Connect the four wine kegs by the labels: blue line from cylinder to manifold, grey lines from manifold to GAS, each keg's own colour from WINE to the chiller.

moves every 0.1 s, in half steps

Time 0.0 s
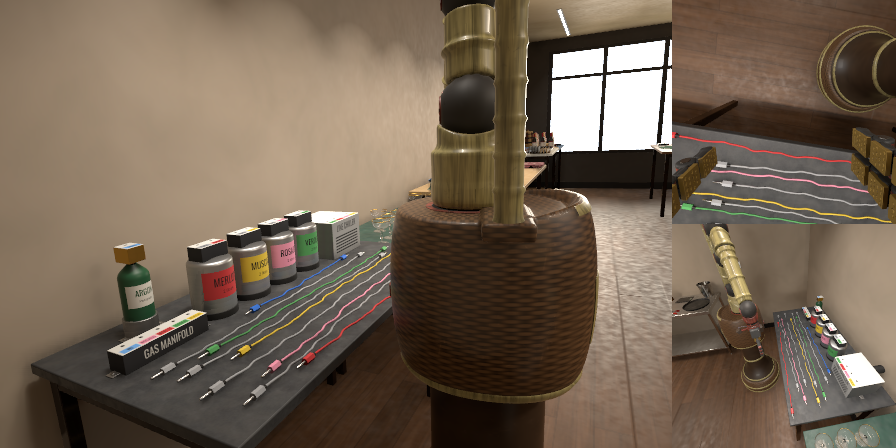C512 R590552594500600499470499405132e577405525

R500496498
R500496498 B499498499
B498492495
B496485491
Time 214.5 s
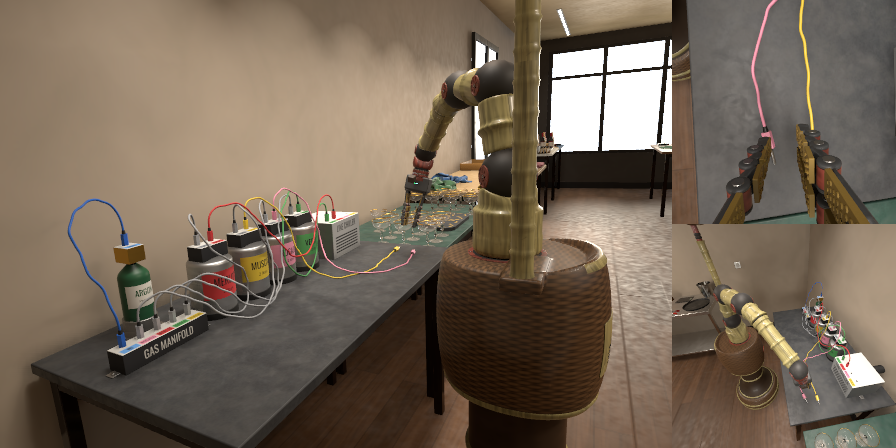C512 R566596671479598494412485545028e592478583

R507590497518464455500
R504574499514474468500
R502556498509486483500
R503538496505494493500
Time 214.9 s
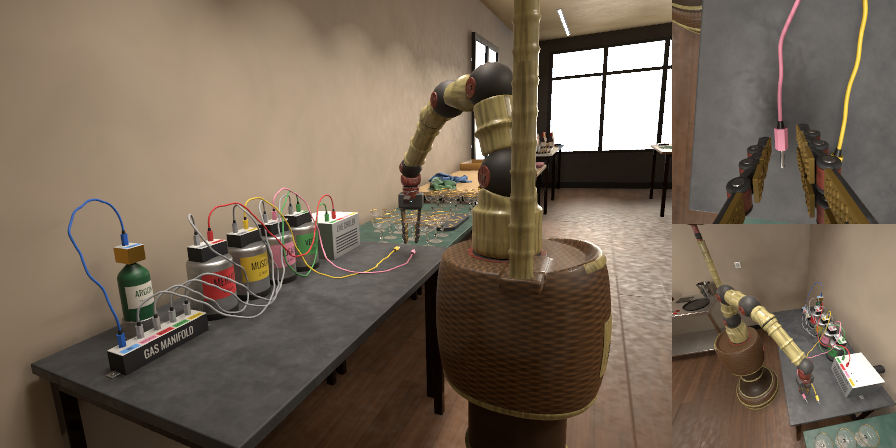C512 R566611671499600499404500530028e585484585

R503524496
R500510498
hold
hold
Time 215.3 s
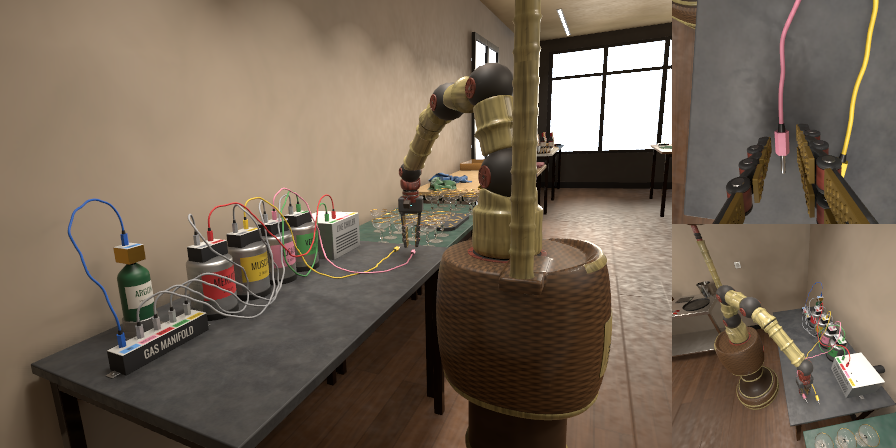C512 R566614671500600500404500529028e584486585

hold
R503518496
R505538495
R505542495
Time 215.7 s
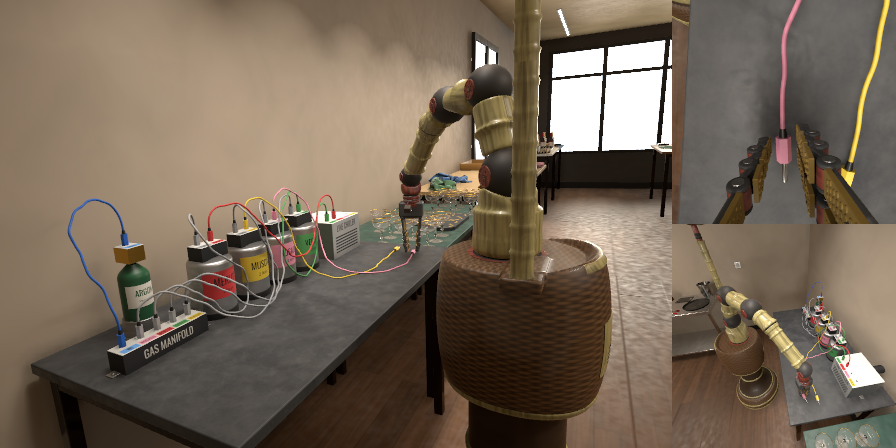C512 R567620671500600500404500529028e584488587

R500526498
R501512496
R501504496
hold
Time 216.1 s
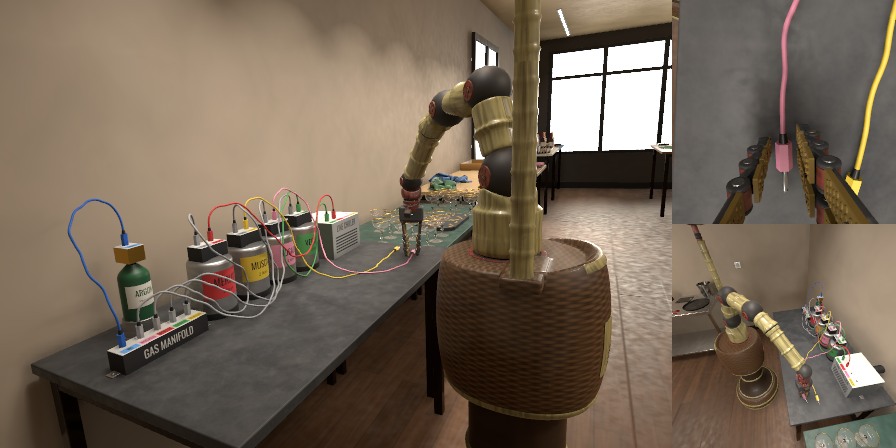C512 R567623671500600500404500529028e584490588

hold
R500496498500498500472
hold
R500496498500500500500
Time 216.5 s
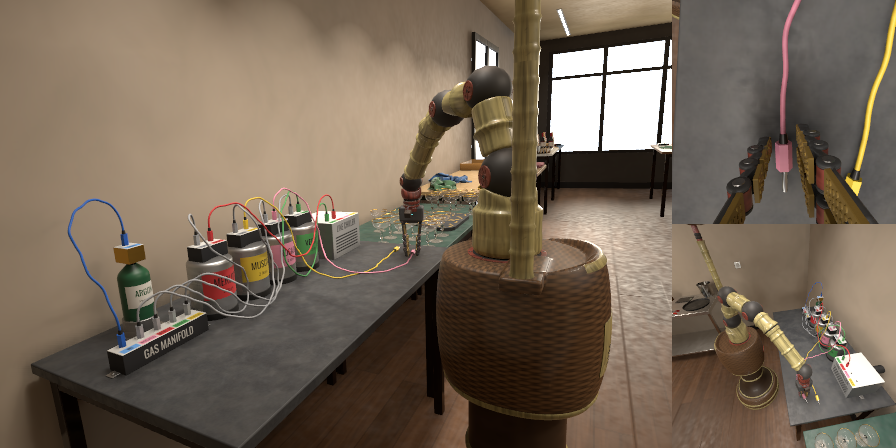C512 R567623671500600500404500528025e584490588

R501496496
hold
hold
hold
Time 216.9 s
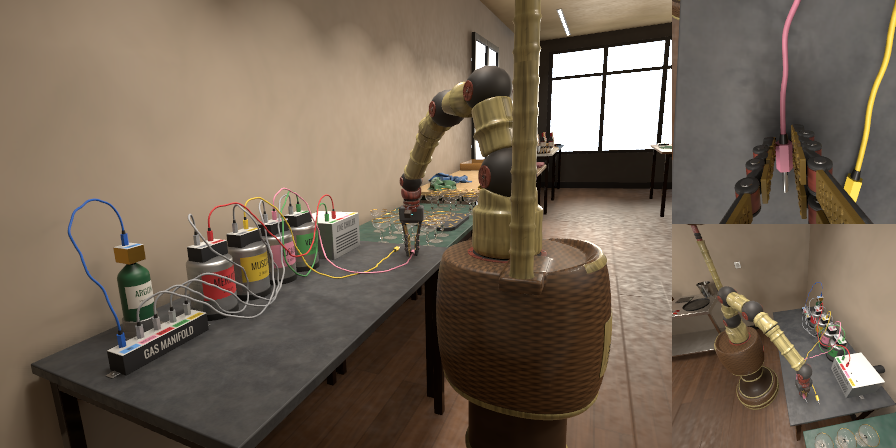C512 R567623671500600500404500529017e584490588

hold
hold
hold
hold
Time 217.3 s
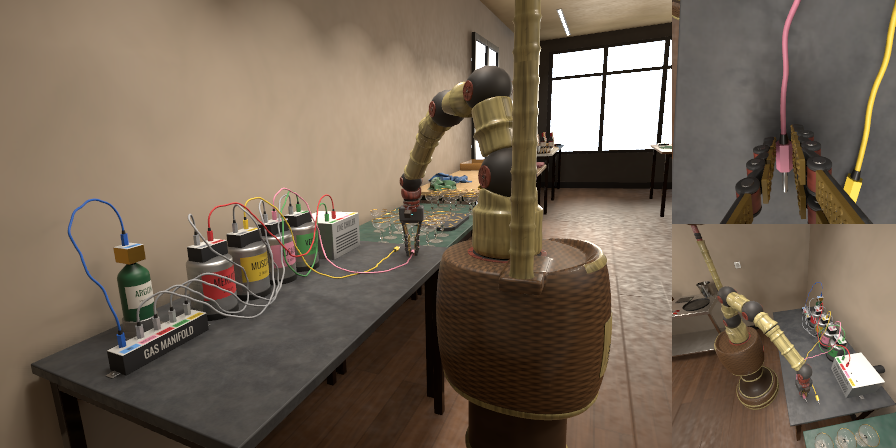C512 R567623671500600500404500529016e584490588

hold
R503468496499504506500
R503436494496510513500
R496408497489522526500
